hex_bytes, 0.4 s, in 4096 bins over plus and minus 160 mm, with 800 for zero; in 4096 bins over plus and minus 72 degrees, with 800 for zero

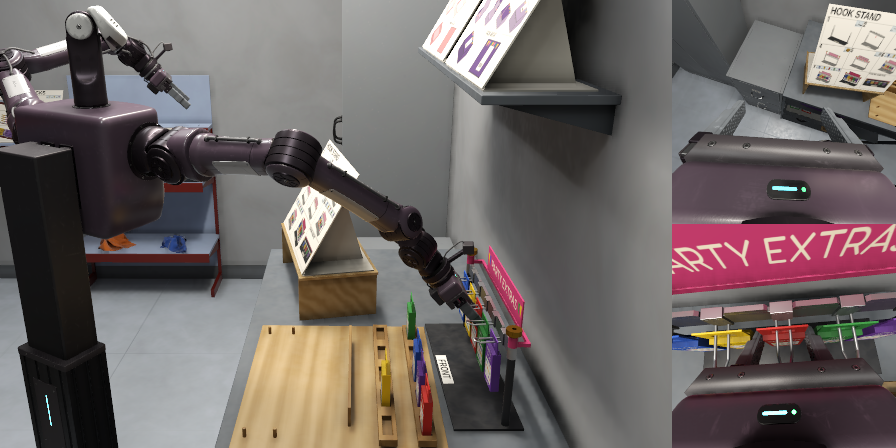R 310 682 1311, 65 76 0, 0 0 -100, 57. L -465 317 2030, 68 72 16, 23 0 -97, 110. Base. Camera 827, 0 33 94, 100 0 0

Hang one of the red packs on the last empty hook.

802804802800800800582800800800800800800000800800800
